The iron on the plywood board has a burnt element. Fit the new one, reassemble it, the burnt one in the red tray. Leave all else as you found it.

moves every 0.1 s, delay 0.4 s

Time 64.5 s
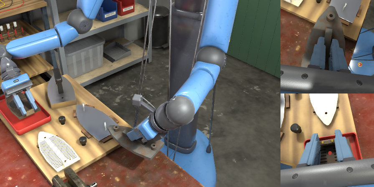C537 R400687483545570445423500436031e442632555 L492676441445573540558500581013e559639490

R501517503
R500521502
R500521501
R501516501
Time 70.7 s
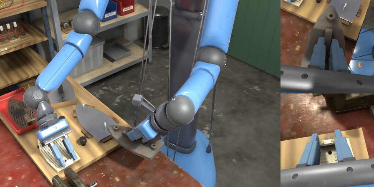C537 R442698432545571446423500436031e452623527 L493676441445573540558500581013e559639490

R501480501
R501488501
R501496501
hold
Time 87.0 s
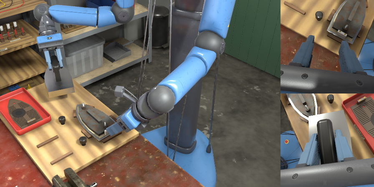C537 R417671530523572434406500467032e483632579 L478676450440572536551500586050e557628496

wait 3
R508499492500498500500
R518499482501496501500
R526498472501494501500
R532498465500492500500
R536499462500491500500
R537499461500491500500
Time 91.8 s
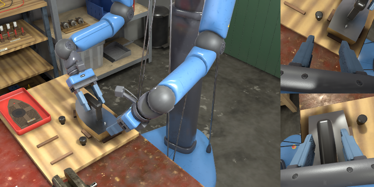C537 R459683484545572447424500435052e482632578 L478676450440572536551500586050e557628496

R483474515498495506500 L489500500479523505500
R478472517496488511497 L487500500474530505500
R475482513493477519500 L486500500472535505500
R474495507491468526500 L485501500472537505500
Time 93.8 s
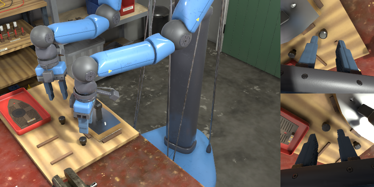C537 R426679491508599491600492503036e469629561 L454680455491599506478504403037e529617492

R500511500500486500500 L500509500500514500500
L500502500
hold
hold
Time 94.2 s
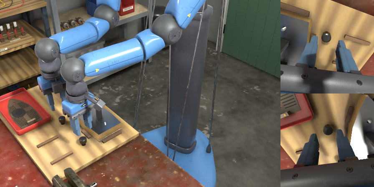C537 R425686488500600500582500557036e468628556 L451686457500600500428500431037e521612493

R501506500 L500506500500500500497
R500513500500500501497 L500514500
R500518500 L500518500
R500519500499500500500 L500518500
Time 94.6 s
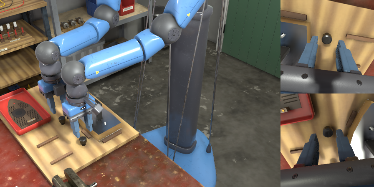C537 R425688488500600500577499563036e468628556 L451688457500600500423500437037e521612492

R500516500 L500516500
R500512501 L500512500
R500507501 L500507501
R500503500 L500503500
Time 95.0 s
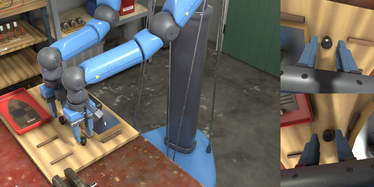C537 R425694488500600500577500563033e468628555 L451694457500600500423500437034e519610491

hold
hold
R500500500500500500481 L500500500500500500479
hold
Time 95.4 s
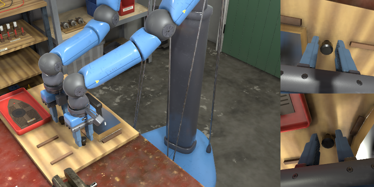C537 R425699488500600500578500563033e468628555 L451699457500600500423500437034e516607490

hold
hold
hold
hold
R501498500 L500499501
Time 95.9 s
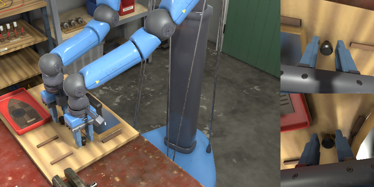C537 R425699488500600500578500563026e467628555 L451699457500600500423500437034e516607490

R501492500 L500493501
R500486500 L500486500
R500483500 L501482500
R500484501 L501483500
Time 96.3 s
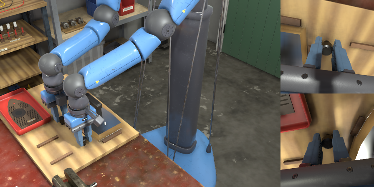C537 R425699488500600500578500563024e467628555 L451699457500600500423500437023e516607490

R500490501 L500490500
hold
hold
hold
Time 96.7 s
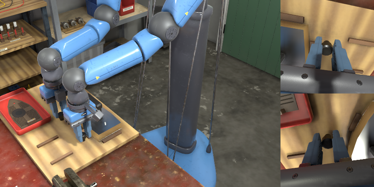C537 R425693488500600499578500563024e468628556 L451693457500600500423500437023e519610491

hold
hold
L500500500
hold
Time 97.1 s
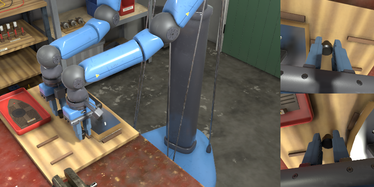C537 R425692488500600500578500563024e468628556 L451692457500600500423500437023e519611492

hold
R505493504500494500500 L505493504500494500500
R511486508500487500500 L511486510500487500500
R519482514500478500500 L519482517500479500500
R524481518500471500500 L525481522500473500500
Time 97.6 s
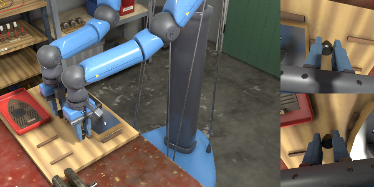C537 R425692488500600500578500563024e468628556 L451692457500600500423500437023e519611492

R527488521500468500500 L529488526500468500500
R527497521501467500500 L529497526500466500500
R522502517501472500500 L525502522500471499500
R515503512500480500500 L518503516501479499500
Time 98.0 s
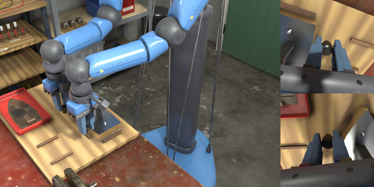C537 R429687492500600500564500577024e471630560 L455687461500600500436500423023e526617496

R508502506500489500500 L509502508501489500500
hold
R500500500
hold
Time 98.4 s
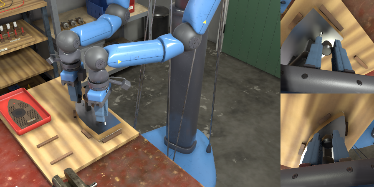C537 R441684500500600500522500598024e478632571 L467684471500600499478499403023e540626504

hold
R500503500 L500503501
R500506500 L500506501
R500506500 L500506500
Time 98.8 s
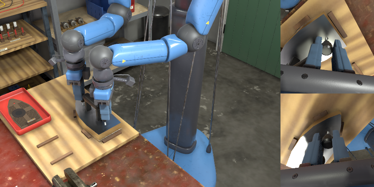C537 R443685502500600500512500599024e479632573 L470685473500600500487500401023e543627506

R500504501 L500504500
R500503501 L500503500
R500504500 L501504500
R500504500 L501505500
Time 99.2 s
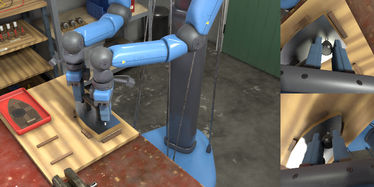C537 R443686502500600500512500599024e479632573 L469686474500600500487500401023e543627506

R500503500 L501507500
R500503499 L501508500
R500504499500503499500 L501509500500502499500
R500503500500513499500 L501509499500512499500
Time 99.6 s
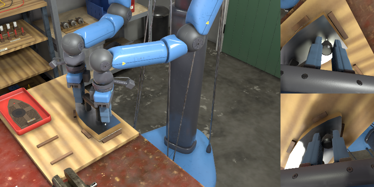C537 R443688502500600500512500599024e479632573 L469687473500600500487500401023e543627506

R500500501500525499500 L501509498500525499500
R501500502500537500500 L501508497500537499500
R501500502500546500500 L500508496499546499500
R502500502500551499500 L500508496499552499500
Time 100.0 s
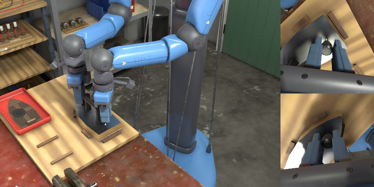C537 R443689502500600500514500599024e479632573 L469687473499600500486500401023e543626506

R503500502500553500500 L499508495499554499500
R503500501500550500500 L499508495498551499500
R503500501500545499500 L499508496498545500500
R502500500500535500500 L499509497499535500500
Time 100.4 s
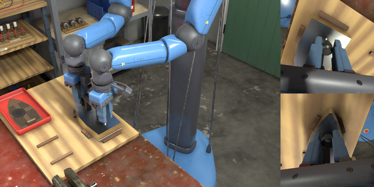C537 R443689503500600500562500578023e480632574 L468687473499600501439500421023e542626505

R501500500500523500500 L500509497499524500500
R500500500500512499500 L501508497498513500500
R500500500501504500500
hold
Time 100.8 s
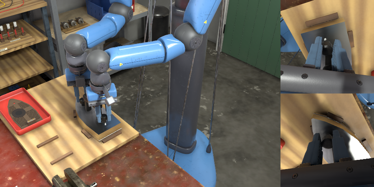C537 R445689504500600499599500515023e481632575 L467687472499600501401500485023e540625504

hold
L502505498
L502502498
L503499498
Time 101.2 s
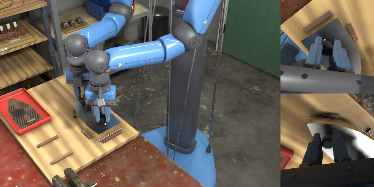C537 R445689504499600499600501492023e481632576 L467687472499600501400499507023e540625504

L503497499
L501496500
hold
L500499500
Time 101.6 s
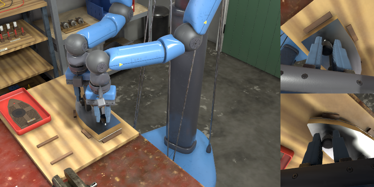C537 R445689504500600500600500492023e481632576 L467687472499600500400499507023e540626504

hold
hold
L500501500
L500502500
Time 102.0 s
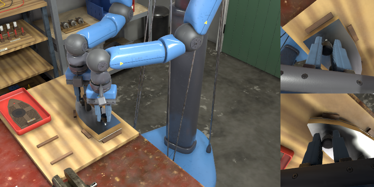C537 R445689504500600500600500493023e481632575 L468686471500600500400500507023e541626504

L500503500
L500503500
L500503500
L500503500
L500504500
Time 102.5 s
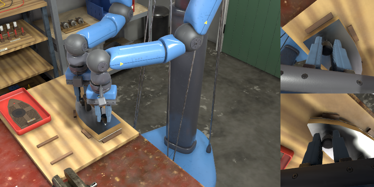C537 R445689504500600500600500493023e481632575 L468687471500600500400500507023e541626504

L501505500
L500503499
L500502499
hold
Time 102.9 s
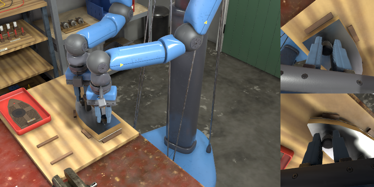C537 R445689504500600500600500493023e481632575 L468688472499600500400499507023e541626504

hold
R499500500500498500510 L500500500500499499510
R499500500500494500508 L500500500500494499509
R498500500500481500500 L502500500500481500500
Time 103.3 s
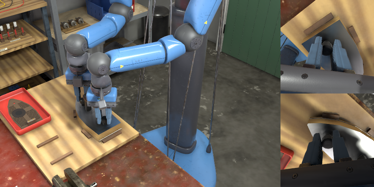C537 R445689504500600500600500493023e481632575 L467689472499600500400499507023e541626504

R497500500500466500500 L503500500500466500500
R497500499500455500500 L503500501500454499500
R497499498500448500500 L503500502500448499500
R497499497500445500500 L503500503500445500500
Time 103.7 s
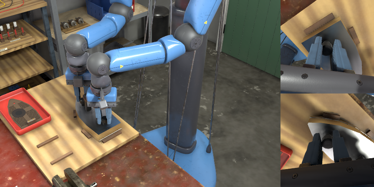C537 R445689504500600500600500501025e481632575 L468689472500600500400500500023e540626504

R497500497500445500500 L503499503499445500500
R498500497500449500500 L502499503500449500500
R499500497500457500483 L501500503500457500483
R500500498500477500500 L501501502500476500500
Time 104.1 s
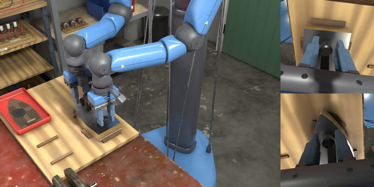C537 R443689503500600500575500566031e480632575 L469690472500600500424500435033e541626505

R500500500500497500500 L500500500500497500500
R500500502500518500500 L500500499500517500500
R501500503500534500500 L500500498500533500500
R502500503500545500500 L499500497500545500500
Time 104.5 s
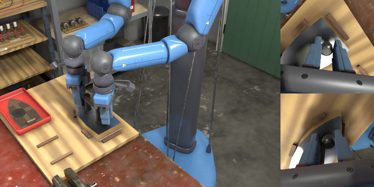C537 R443689502500600500516500599031e479632573 L470689473500600500483500401024e543627506

R503500503500552500500 L498500497500553500500
R503500502500555500500 L497500497500556500500
R504500502500555500500 L497500498500555500500
R504500501500551500500 L496500499500550500500
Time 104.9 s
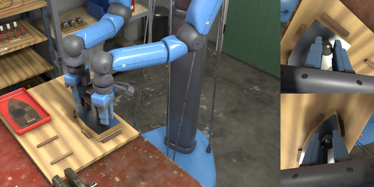C537 R443689503500600500548500588024e480632574 L470689473500600500452500412024e543627506

R503500500500543500510 L497500499500543500510
R502500500500524500508 L498500500500524500508
R500499499500503500500 L500500500500502500500
R498499499500482500500 L502500500500482500500
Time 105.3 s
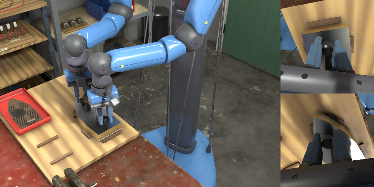C537 R444689504500600500597500524024e481632575 L468689472500600500403500476023e541626505

R497499499500466500500 L503500500500467500500
R497500500500455500500 L503500501500455500500
R497500499500448500500 L504500502500447500500
R497500498500445500500 L503499503500445500500
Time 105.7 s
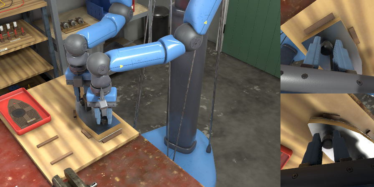C537 R445689504500600500600500500032e481632575 L468689472500600500400500499033e541626504

R497500497500445500500 L502499503500445500500
R498500496500449500500 L502500503500449500500
R499500497500457500483 L502500503500457500483
R500500499500476500500 L501500502500476500500
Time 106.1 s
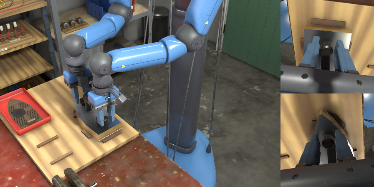C537 R444689503500600500576500565032e480632575 L469690472500600500425500434031e542626505

R500500500500497500500 L500500500500498500500
R500500501500518500500 L500500499500518500500
R501500502500534500500 L499500498500533500500
R502500503500545501500 L498500497500545500500
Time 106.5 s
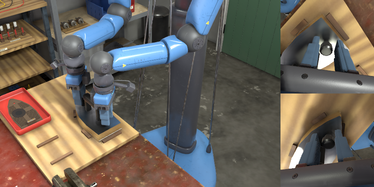C537 R443689502500600500516500599032e479632573 L470689473500600500484500401031e543627506

R502500503500552500500 L497500497500553500500
R503500502500555500500 L497500497500555500500
R504500502500555500500 L496500498500555500500
R503500501500551500500 L496500499500551500500
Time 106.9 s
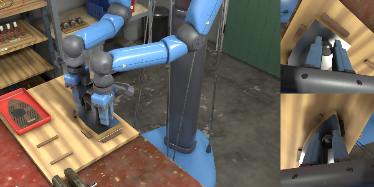C537 R443689503500600500548500588023e480632573 L470690473500600500452500412024e543627505

R503500500500543500510 L497500500500543500510
R502499500500524500508 L498500500500524500508
R500499500500503500500 L500500500500503500500
R498499500500482500500 L502500500500482500500
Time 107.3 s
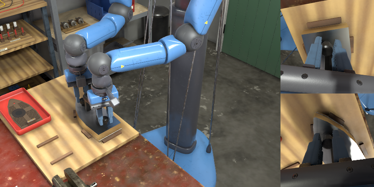C537 R444689504500600500597500524023e480632575 L468690472500600500403500476024e541626505

R497500499500466500500 L503499501500466500500
R497500499500455500500 L504499501500455500500
R497500499500448500500 L504500502500448500500
R497500498500445500500 L503500503500444500500
